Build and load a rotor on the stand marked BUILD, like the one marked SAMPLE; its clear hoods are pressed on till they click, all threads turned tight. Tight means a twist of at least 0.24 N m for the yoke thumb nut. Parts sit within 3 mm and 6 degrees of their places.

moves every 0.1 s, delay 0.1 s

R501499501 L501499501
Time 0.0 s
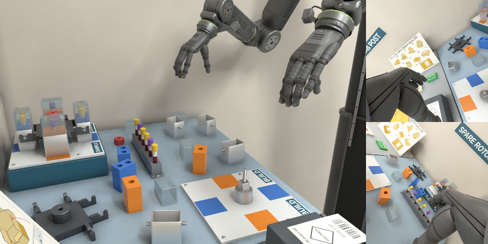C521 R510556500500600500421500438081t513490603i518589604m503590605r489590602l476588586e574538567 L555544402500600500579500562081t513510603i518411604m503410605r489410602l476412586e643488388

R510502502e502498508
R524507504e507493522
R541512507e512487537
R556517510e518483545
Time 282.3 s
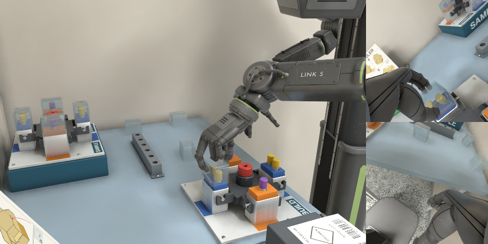C521 R569612522538590478408539500081t513490603i518589604m503590605r489590602l476588586e635529556 L517588415498600499593503537034t513485604i520439605m506438605r491464547l482465543e598524380

hold
hold
hold
L501501500e499498497
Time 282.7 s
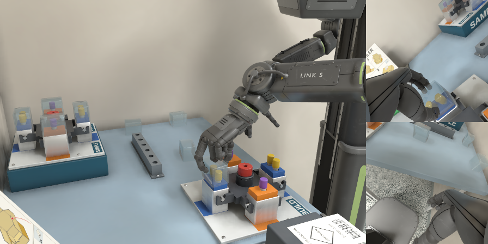C521 R569612522538590478408539500081t513490603i518589604m503590605r489590602l476588586e635529556 L517588415498600499593502537034t513485604i520438605m506438605r491464547l482465543e598525380

L502495500
L501492500
L501490500
Lt501477495i498512498m499511497
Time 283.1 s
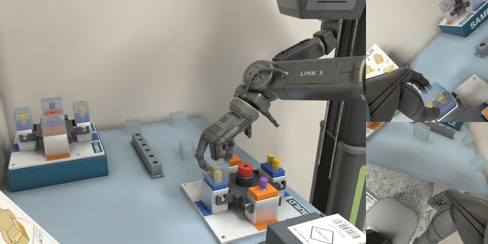C521 R568612522538590478408539500081t513490603i518589604m503590605r489590602l476588586e635529556 L517585415498600499593502537035t514486604i520439605m506439605r491464547l482465543e597523378

L500495501
hold
hold
hold
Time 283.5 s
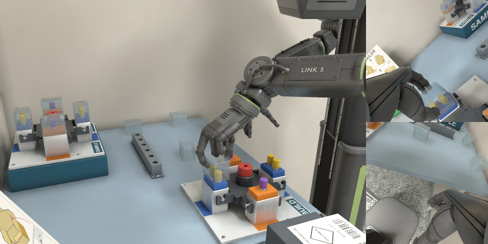C521 R568612522538590478408539500081t513490603i518589604m503590605r489590602l476588586e635529556 L517585415498600499593502537035t513486604i520438606m505439605r491464547l482465543e597523378

hold
hold
hold
hold
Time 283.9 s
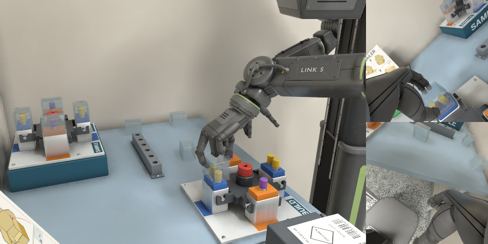C521 R568612522538590478408539500081t513490603i518589604m503590605r489590602l476588586e635529556 L517585415498600499593502537035t513486604i520438606m505439605r491464547l482465543e597523378

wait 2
L501501501501501501500
L501502502501503502500t500477494i499512497
L501503502501503503500
L501503502
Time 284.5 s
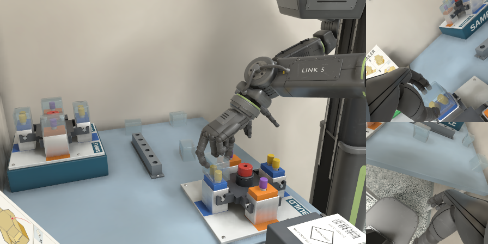C521 R568612522538590478408539500081t513490603i518589604m503590605r489590602l476588586e635529556 L517585415497600499593503535035t513486604i520439606m505439605r491464547l482465543e598522378

L501503501500501502500
L500503501500501501500
L500504500
L500505500
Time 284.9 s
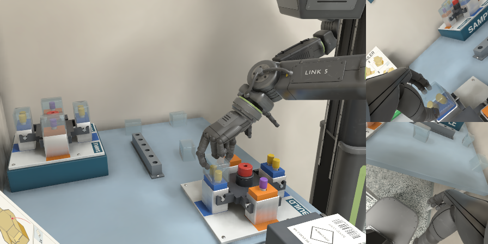C521 R568612522538590478408539500081t513490603i518589604m503590605r489590602l476588586e635529556 L518586416495600500594505534035t512486604i520439606m505438605r491464547l482465543e599522378

L500506500
L500507500
L500509501
L500509501
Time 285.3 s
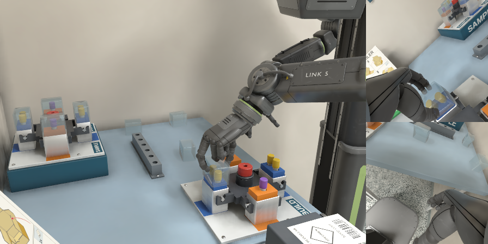C521 R569612522538590478408539500081t513490603i518589604m503590605r489590602l476588586e635529556 L518588415494600500594506534035t511486604i519439605m505439605r491464547l482465543e599523378

hold
L499503501
hold
hold
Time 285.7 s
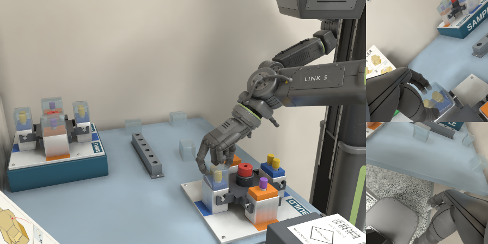C521 R568612522538590478408539500081t513490603i518589604m503590605r489590602l476588586e635529556 L518590416495600500594505534035t512486604i520439605m505439605r491464547l482465543e599524379

hold
L500505500t503472492i499513497m500512496
L500508500t505460484i498520494m500519493
L500512500t505458482m500519492
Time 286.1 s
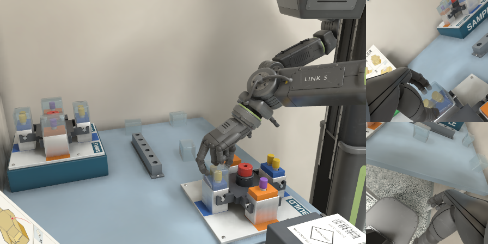C521 R569612522538590478408539500081t513490603i518589604m503590605r489590602l476588586e635529556 L518590416494600500594505534034t512485604i520439605m505439605r491464547l482465543e599524379

L500514500t506457482i498522493m499521492
L500517500t505458482i498523492m499522491
L500518500
hold
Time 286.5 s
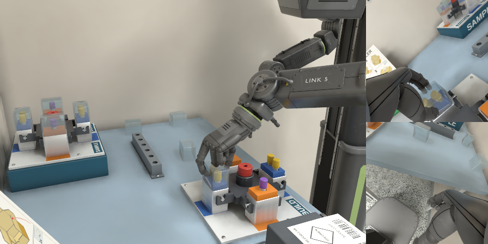C521 R569612522538590478408539500081t513490603i518589604m503590605r489590602l476588586e635529556 L518591416494600500594506534033t511485604i520439605m506439604r491464547l482465543e599524380

hold
hold
L501512500t505461485i498521494m498520493
L501506500t505464488i498519495m498517495
L501501500t504468490i498517496m499516496
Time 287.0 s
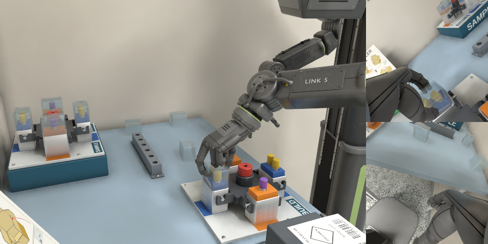C521 R569612522538590478408539500081t513490603i518589604m503590605r489590602l476588586e635529556 L517591416494600500594506534033t511485604i520440605m505439604r491464547l482465543e599525380

L501497500t504470491i498516496m500515496
L501494500t503471492i498515496
L501492500t503473493m499514496e497494495
L500492501i499514497
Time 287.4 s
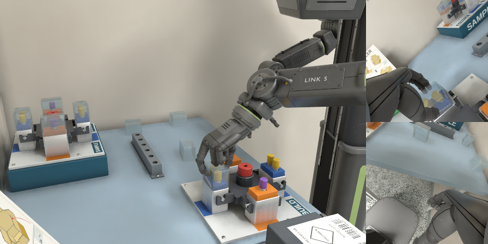C521 R568612522538590478408539500081t513490603i518589604m503590605r489590602l476588586e635529556 L518590415495600500594505534034t512486604i520439605m506439605r491464547l482465543e599524379

Lt502474493m499513496
Li499513497
Lt502474494
hold
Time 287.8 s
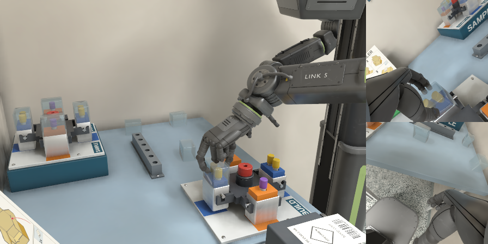C521 R568612522538590478408539500081t513490603i518589604m503590605r489590602l476588586e635529556 L518588416495600500594505534034t512486604i520439605m505439605r491464547l482465543e599523378

hold
L500502500t502477495i499511498m500511497
L499504500t502479495i499510498m500510497
L499505500t501480496i499509498m500509497
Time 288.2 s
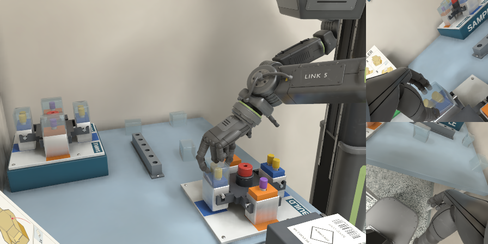C521 R568612522538590478408539500081t513490603i518589604m503590605r489590602l476588586e635529556 L518589415495600500594505534035t512487605i520439606m505439605r491464547l482465543e599523379

L500505500t501481496
L500503501t501482496
Li499508498m499508497
Lt501483497
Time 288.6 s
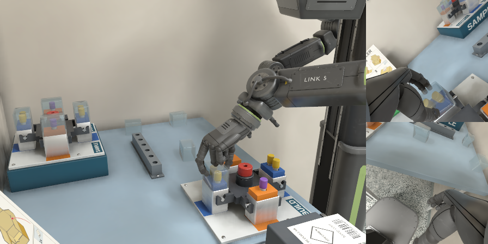C521 R568612522538590478408539500081t513490603i518589604m503590605r489590602l476588586e635529556 L517590415495600500594505534035t512487604i520439605m506439605r491464547l482465543e599524379

hold
Lm500508498
hold
Lt501491499i499504499m500504499
Lt500499500i500500501m499500500
L500499500t500501500i500499500m500499500
Lt500502500i500499500m500499500
L500492501500501500500t500502500i500498500m500498500
L499480502500502500500t500502500i500497500m500497500
L494471511500507500500t500507500i500491500m500491500r500500502l500500501
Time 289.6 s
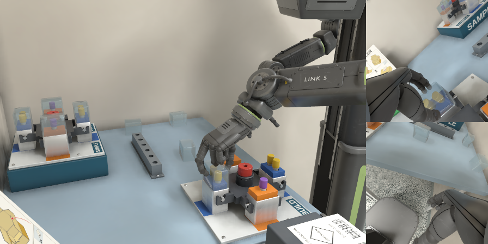C521 R568612522538590478408539500081t513490603i518589604m503590605r489590602l476588586e635529556 L517589415495600500594505533041t512490605i520437606m505436605r491464547l482465543e599522378

L486468525499514499500i500490500m500491500r500501503l500502504
L478471540499520499500t501504500m500493500r500502506l500501503
L473476550499523499500l501502503
L470481556500525499500r500500503l501501503
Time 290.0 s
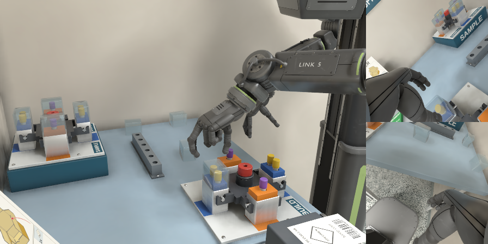C521 R569612522538590478408539500081t513490603i518589604m503590605r489590602l476588586e635529556 L513579424495600500598505518056t512495605i520427606m505427605r491466551l481466546e590524377

L469484558500525500500r500500503
L468485559500526500500r500500502
L468485559500526500500l500500501
L468485560500526499500r500500501l500500501
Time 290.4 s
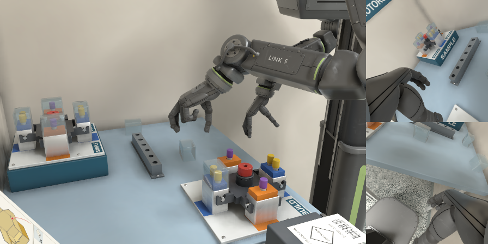C521 R568612522538590478408539500081t513490603i518589604m503590605r489590602l476588586e635529556 L503574442496600500599504490056t513496605i520426606m505427605r491466555l482467549e576533384

L468485560500526499500e445514529
L468485560500526499500
L468485559500526500500
L468485559500526500500
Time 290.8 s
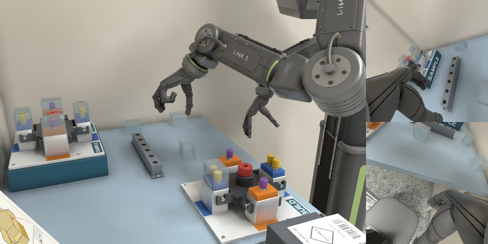C521 R568612522538590478408539500081t513490603i518589604m503590605r489590602l476588586e635529556 L491569464498600500591502458056t513496605i520426606m505427605r491466555l482468550e558537395

L469485559500525500500
L469484559501525500500
L469484559500525499500
L469484559500526499500
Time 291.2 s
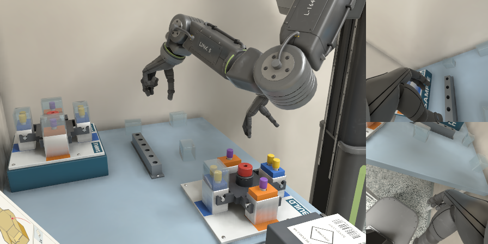C521 R568612522538590478408539500081t513490603i518589604m503590605r489590602l476588586e635529556 L482564481498600500577502437056t513496605i520426606m505427605r491466555l482468550e540536408

L469485559500526500500
L469485559501526500500
L470485560501525500500e456470550
L470484559501525500500e457462552
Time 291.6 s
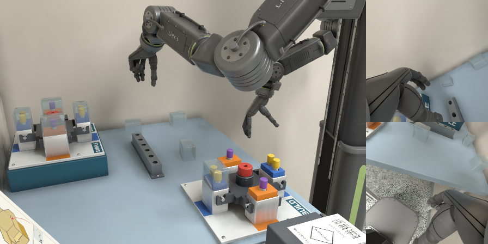C521 R568612522538590478408539500081t513490603i518589604m503590605r489590602l476588586e635529556 L471560500500600500555500417056t513496605i520426606m505427605r491466555l482468550e525529424

L470484558500525500500
L472485553500523500500
L476488546500520500500e478461557
L483490535501515500500e484465545
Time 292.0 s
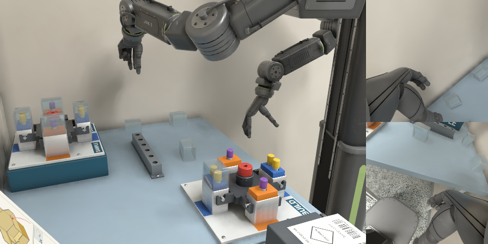C521 R568612522538590478408539500081t513490603i518589604m503590605r489590602l476588586e635529556 L461555519501600499530499405056t513496605i520426606m505427605r491466555l482468550e514515443

L489493523501510501500e490473530
L494495512e494483519
L497497505
hold
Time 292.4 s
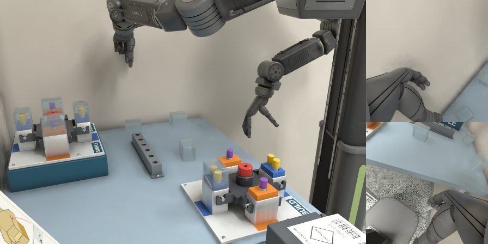C521 R568612522538590478408539500081t513490603i518589604m503590605r489590602l476588586e635529556 L457553527500600500519500402056t513496605i520426606m505427605r491466555l482468550e511508451

L501499500500500500500
hold
hold
hold
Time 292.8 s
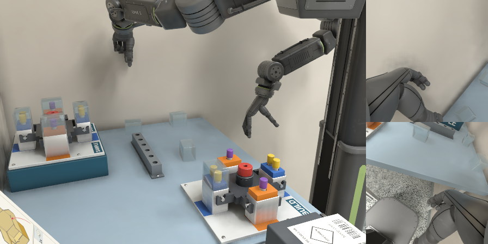C521 R568612522538590478408539500081t513490603i518589604m503590605r489590602l476588586e635529556 L457553527501600500519500402056t513496605i520426606m505427605r491466555l482468550e511508451

hold
L501499498
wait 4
R501503499e500504500 L501502499e500503500
R501508499e500509500 L501508499e500508500
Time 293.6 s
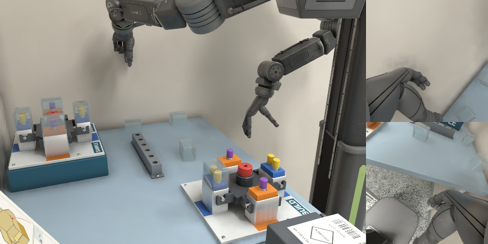C521 R568612522538590478408539500081t513490603i518589604m503590605r489590602l476588586e635529556 L457553527501600500519500402056t513496605i520426606m505427605r491466555l482468550e511508451

R501515499e500516500 L501515499e500515500
R501521500e500522500 L501521499e500521500
R501528500e499527500 L501528499e501526501
R500532500e498529500 L501532499e501529501
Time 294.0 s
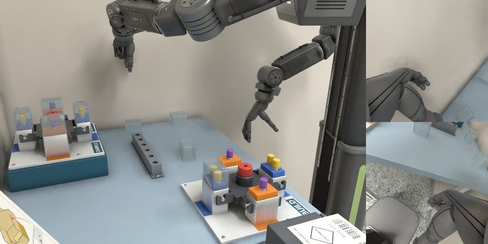C521 R568619522539590478408539500081t513490603i518589604m503590605r489590602l476588586e635535556 L457560527501600500519500402056t513496605i520426606m505427605r491466555l482468550e511514451

R500531499e498529500 L501531499e501529501
R501529499e499528500 L501528499e500528501
R501527499e500527500 L501526499e500527500
R501527499e500527500 L502526499e500527500
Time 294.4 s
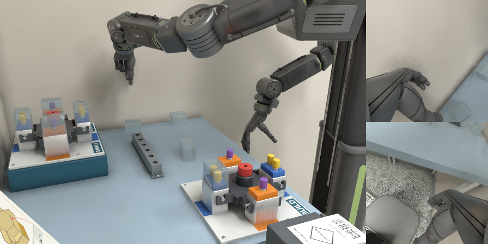C521 R568629522538590478408539500081t513490603i518589604m503590605r489590602l476588586e635545556 L457570526501600500519500402056t513496605i520426606m505427605r491466555l482468550e511524451

R501525499e500527500 L502525499e500526500
R501526500e500527500 L501525499e500526500
R501526500e500527500 L501526499e500527501
R501525500e500527500 L501525499e500526501
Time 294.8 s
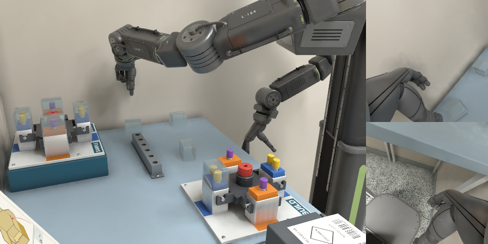C521 R568638522538590478408539500081t513490603i518589604m503590605r489590602l476588586e635554556 L457579526501600500519500402056t513496605i520426606m505427605r491466555l482468550e511533451

R501525499e500526500 L501525500e500526501
R501526499e500527500 L501525500e500526501
R501527499e500527500 L501526499e500527500
R500526500e500527500 L501525499e500527500
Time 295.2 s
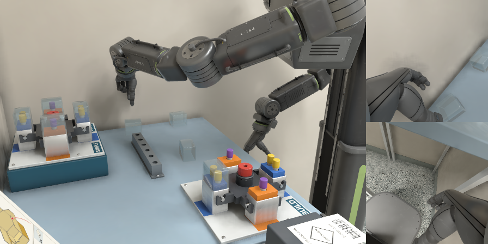C521 R568647522538590478408539500081t513490603i518589604m503590605r489590602l476588586e635563556 L457588527501600500519500402056t513496605i520426606m505427605r491466555l482468550e511542451

R500526500e500527500 L501525499e500526500
R500525500e500526500 L501525499e500526500
R501522499e501525500 L501522499e499524499
R501516499e502521500 L501516499e498521499
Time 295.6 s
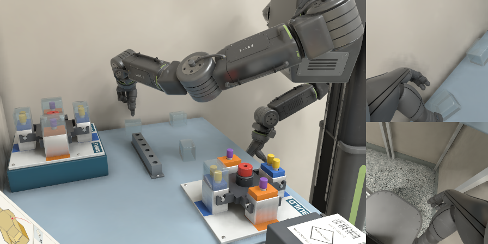C521 R568655522538590478408539500081t513490603i518589604m503590605r489590602l476588586e635571556 L457596526501600500519500402056t513496605i520426606m505427605r491466555l482468550e511550451

R501509499
hold
hold
hold
